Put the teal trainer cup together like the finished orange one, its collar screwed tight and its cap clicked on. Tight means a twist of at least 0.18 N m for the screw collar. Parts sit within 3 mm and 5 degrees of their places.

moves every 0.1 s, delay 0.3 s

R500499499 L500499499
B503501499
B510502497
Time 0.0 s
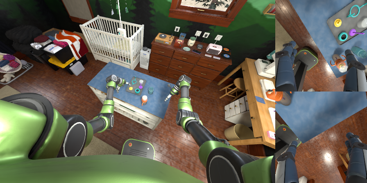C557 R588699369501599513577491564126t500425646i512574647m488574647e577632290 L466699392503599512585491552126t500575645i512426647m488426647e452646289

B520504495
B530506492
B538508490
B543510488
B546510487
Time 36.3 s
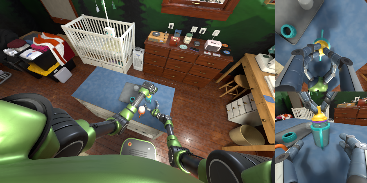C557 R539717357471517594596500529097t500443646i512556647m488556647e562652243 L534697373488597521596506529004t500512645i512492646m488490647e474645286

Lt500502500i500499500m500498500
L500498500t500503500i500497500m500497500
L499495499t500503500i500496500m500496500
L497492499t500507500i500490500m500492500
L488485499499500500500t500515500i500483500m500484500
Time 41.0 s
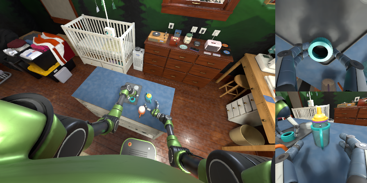C557 R539717357471517594596500529097t500443646i512556647m488556647e562652243 L490723372492600497595509529056t500536645i512463647m488462646e460647286

L542442499500485500500
L547446500500484500500
L552452500500484500500
L555462500500485500500
L558474499500486500500
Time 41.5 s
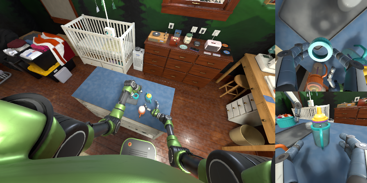C557 R539717357471517594596500529097t500443646i512556647m488556647e562652243 L501703373492600496590509543056t500536645i512463647m488462646e463647285

L555486499500489499500
L548497499500492499500
L535504499
L521507499
L510506499
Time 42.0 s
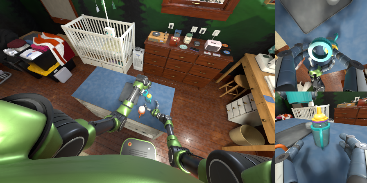C557 R539717357471517594596500529097t500443646i512556647m488556647e562652243 L524688373493600495579509561056t500536645i512463647m488462646e472643290

hold
L500501500501499500500
hold
hold
hold
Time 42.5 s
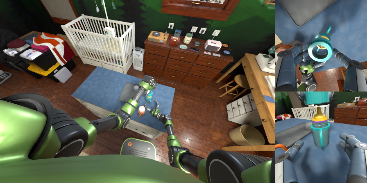C557 R539717357471517594596500529097t500443646i512556647m488556647e562652243 L534691373493600494576509564056t500536645i512463647m488462646e477641293

R499500503t500503500i500496500m500496500 L500500499t500474493i500521495m500522495
R497501507t500504500 L500502499499500500500t500471491i500524494m500525494
R494502514t500504500i500496500m500495500 L499505499t500470491i500525494m500526494
R492504519t500504500i500495500m500495500 L499508500
R492504522t500504500m500495500 L499510500
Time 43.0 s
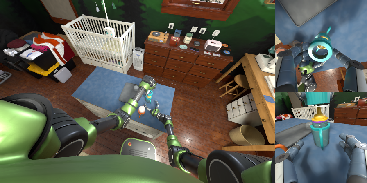C557 R538717357471517594596500529094t500444646i512555647m488555647e562652244 L534691373493600495576509565056t500536645i512463647m488462646e477641293

R493504522t500504500i500495500m500495500 L499512500
R493503520t500504500i500495500m500495500 L499512499
R494502518t500504500i500495500m500495500 L499513499
R495502514t500504500i500495500m500495500 L500510499
R496501510t500504500i500495500m500495500 L500507499
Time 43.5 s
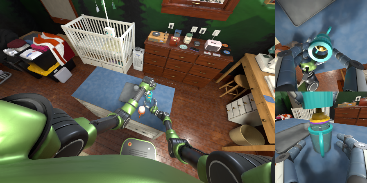C557 R536719366471517594596500529081t500450646i512548647m488548647e563650254 L534695373493600494576509565056t500536645i512463647m488463646e477641293

Rt500504500i500495500m500495500
Rt500505500i500495500m500495500
Rt500505500i500495500m500495500
Rt500505500i500495500m500495500
R500499500t500505500i500495500m500499500
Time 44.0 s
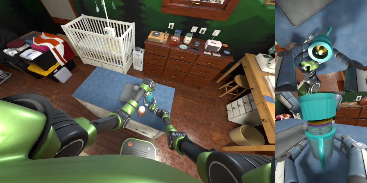C557 R534719371471517594596500529070t500455646i512542647m488542647e563648263 L534699373493600494576509565056t500536645i512463647m488463646e477641293

Rt500506499m500496499
Rt500518497i500487498m500487498
Rt500529492i500478495m500478495
Rt500531491i500476494m500475495
Rt500531491i500474494m500474494
Rm500473494 L499500499
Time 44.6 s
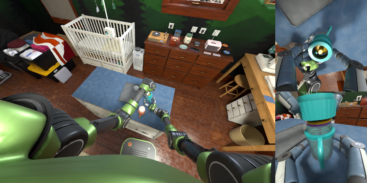C557 R534719371471517594596500529060t500461645i512538647m488538646e563648263 L534699373493600494576509565056t500536645i512463647m488463646e477641293

hold
L499501499
L498502499
L498505498
L499507498
L499509498
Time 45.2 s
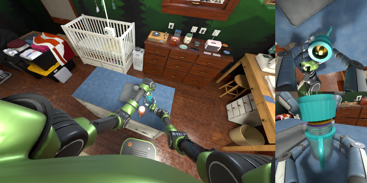C557 R534719371471517594596500529059t500462645i512538647m488538646e563648263 L534699373493600494576509565056t500536645i512463647m488463646e477641293

L499510498
L499512498
L499512498
L498512498499504501500
L498512497499510501500
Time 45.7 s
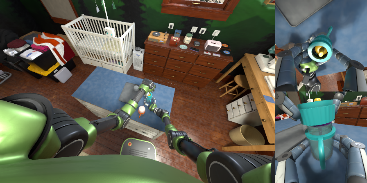C557 R534720372471517594596500529059t500462645i512538647m488538646e563648264 L534701374494600495576508565055t500535644i512462646m488462646e477641293

L498511496498520502500
L498511496498530502500
L498511495498541502500
L498511495498550502500
L498512495499558502500
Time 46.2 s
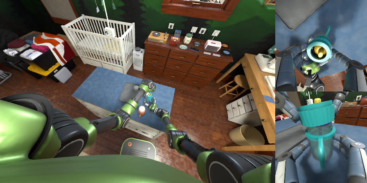C557 R534720372471517594596501529059t500462645i512538647m488538646e563648265 L534701374494600496584507554055t500533643i512460646m488460646e477641294

L498512494499563502500
L498512494499567502500
L498512494498569502500
L497512495498570503500
L497512495499570503500
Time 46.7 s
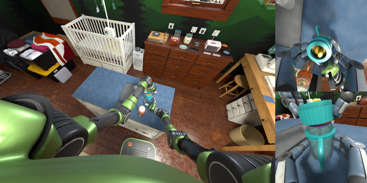C557 R534720372472517594596500529059t500462645i512538647m488538646e563648265 L534701374492600503598508482055t500533643i512460647m488460646e478638300

L497509495499569502500
R500499499 L496507495499569502500
L496507495499569502500
L496506496500569502500
L496506496500569501500
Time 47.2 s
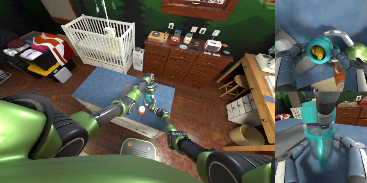C557 R534719371471517594596500529059t500462645i512538647m488537646e563648264 L534703373497600509537509408056t500533643i512460647m488460646e485627311

L496507496500569501500
L495507497500561501500
L495507498500547501500
L495507498501534501500
L496507498501527500500
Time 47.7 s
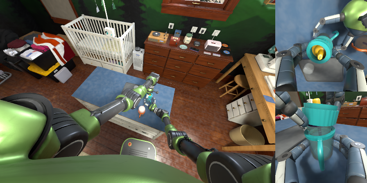C557 R534719372471517594596500529059t500462645i512537647m488537646e563648264 L534703373505600508451509413056t500533643i512460647m488460646e494617317

L497507498501524500500
L497507499501523499500
L498507499501523499500
L497507499500523499500
L498507499500524499500
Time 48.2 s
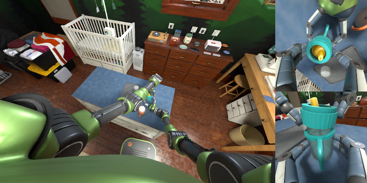C557 R534719372472517594596500529059t500462645i512538647m488537646e563648264 L533703373507600504412508453056t500534643i512460647m488460646e495620313

L498507499500524499500
L499507499500524499500
L499507499500523499500
L499507499500523499500
L499507499500523499500
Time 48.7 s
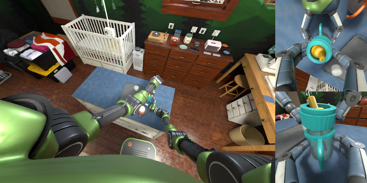C557 R534719372472517594596500529059t500462645i512538647m488537646e563648264 L533703373508600502402508484056t500534643i512460647m488460646e495623309

L499507499500524499500
L499507499500524499500
L499507499499524499500
L499507499499523499500
L500507499499531499500
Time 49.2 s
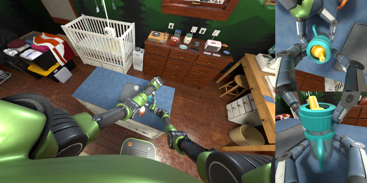C557 R534719372472517594596500529059t500462645i512538647m488537646e563648264 L533703373507600500402507517056t500534643i512460647m488460646e493628305

L500505500499545499500
L500502499500558499500t500470491i500526495m500526495
L499501499500565500500
L499501499501566500500
L500501500501565500500
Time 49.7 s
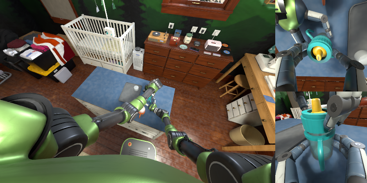C557 R534719371471517594596500529059t500462645i512538647m488537646e563648263 L533704373507600494420509560056t500535644i512462646m488461646e489632300

L500501500501559500500
L500501500501552500500
L499501499502543499500
L499501499501534499500
L499501499501523499500
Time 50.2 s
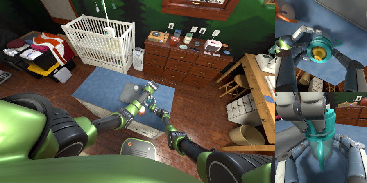C557 R534719371471517594596500529059t500462645i512537647m488537646e563648263 L533704373500599490499510599056t500535644i512462646m488461646e482639293

hold
hold
hold
hold
L499499499
